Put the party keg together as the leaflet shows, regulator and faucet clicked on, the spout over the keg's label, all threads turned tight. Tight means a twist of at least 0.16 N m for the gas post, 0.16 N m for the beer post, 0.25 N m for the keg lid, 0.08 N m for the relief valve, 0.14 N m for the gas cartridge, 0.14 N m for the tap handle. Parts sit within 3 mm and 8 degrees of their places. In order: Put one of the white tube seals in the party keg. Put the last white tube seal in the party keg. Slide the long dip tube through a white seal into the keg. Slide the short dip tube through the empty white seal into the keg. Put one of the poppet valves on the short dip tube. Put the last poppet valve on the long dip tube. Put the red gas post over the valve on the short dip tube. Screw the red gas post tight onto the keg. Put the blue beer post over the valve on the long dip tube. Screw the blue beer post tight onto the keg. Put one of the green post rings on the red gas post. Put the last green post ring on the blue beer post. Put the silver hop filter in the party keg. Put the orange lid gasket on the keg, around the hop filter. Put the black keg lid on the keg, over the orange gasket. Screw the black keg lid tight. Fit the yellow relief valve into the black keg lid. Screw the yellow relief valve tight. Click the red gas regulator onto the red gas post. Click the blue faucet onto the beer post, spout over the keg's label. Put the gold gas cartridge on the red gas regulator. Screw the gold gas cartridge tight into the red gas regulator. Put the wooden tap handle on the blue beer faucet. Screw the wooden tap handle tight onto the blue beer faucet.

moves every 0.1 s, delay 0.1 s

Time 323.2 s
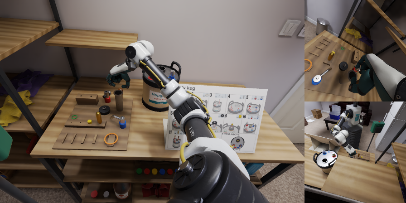C540 R464608397496600498402496517017t517525606i517570608m506544575r490540566l479539560e540588339 E444538

R452528482502502500500
R453529483502502499500
R452529484
R452529485
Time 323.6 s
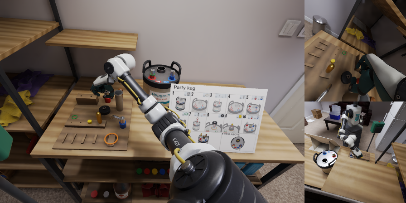C540 R446620390497600500402497520017t517525606i517570608m506544575r490540566l479539560e522601333 E444538

R451528486
R451528487
R451527489
R451527490
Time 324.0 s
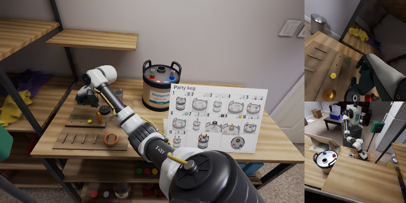C540 R428631386497600500402497520017t517525606i517570608m506544575r490540566l479539560e502607324 E444538

R455527492
R462526494
R473524496
R486520497
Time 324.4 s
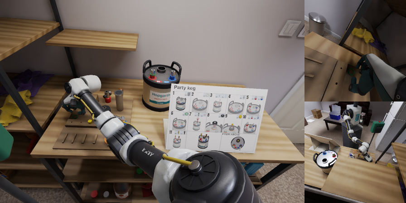C540 R411642383497600500402497519017t517525606i517570608m506544575r490540566l479539560e487604319 E444538

R496514499
R501507499
hold
hold
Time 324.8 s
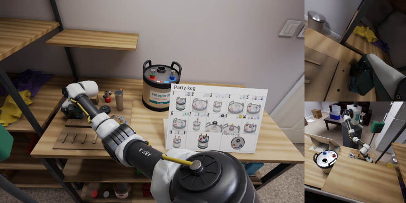C540 R409648383497600500402497520017t517525606i517570608m506544575r490540566l479539560e483602317 E444538

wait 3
R501498500
R501497501
R501497502
hold
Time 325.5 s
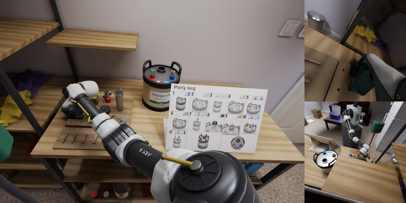C540 R409648383497600500402497520017t517525606i517570608m506544575r490540566l479539560e483602318 E444538

hold
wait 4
R500499498
R499502497
R499503497
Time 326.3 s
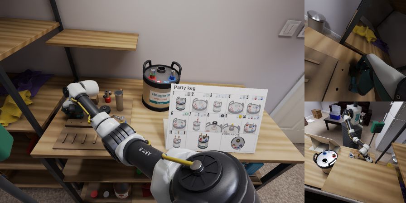C540 R409648384497600500402497520017t517525606i517570608m506544575r490540566l479539560e483602318 E444538

R500502498
R500500499
R500500499
Rt500505500i500495500
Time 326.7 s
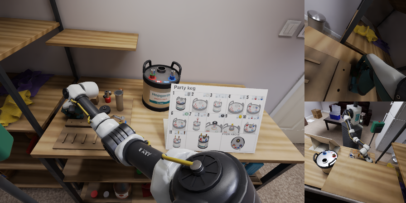C540 R409649384497600500402497520017t517525606i517570608m506544575r490540566l479539560e483602318 E444538

hold
Ri500495500
Rt501502500i501495500
Rt500499500i500498499m500500499l500500499
